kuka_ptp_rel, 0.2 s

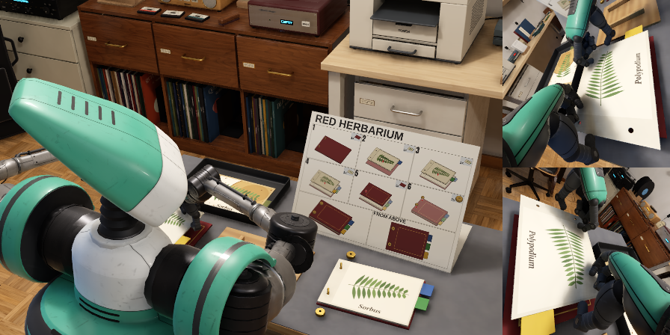R joints 77 -5 -87 66 57 -49 20, 498 239 33, 2 3 -100, 55 83 4, 30, tips 15 16 108, 16 78 107, 6 44 75, -10 40 66, -22 39 60. L joints 59 80 -66 87 120 -52 -64, 489 405 37, 2 -2 -100, -60 80 -3, 30, tips 15 -16 108, 16 -78 107, 6 -44 74, -10 -40 66, -22 -39 59. Torso joints 237. Base. Camera -571 -680 1131, 69 46 -56, 52 -85 -7

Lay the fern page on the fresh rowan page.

R: PTP_REL {A1 1.04, A2 4.64, A3 0.64, A4 6.34, A5 -0.67, A6 -1.82, A7 1.05}
R: GRIP(14.6)
R: SET_thumb({thumb_x 1.1, thumb_y -0.2, thumb_z -1.1})
L: PTP_REL {A1 0.70, A2 0.34, A3 0.52, A4 3.73, A5 -1.93, A6 1.05, A7 4.23}
L: GRIP(14.5)
L: SET_thumb({thumb_x 1.1, thumb_y -0.2, thumb_z -0.6})
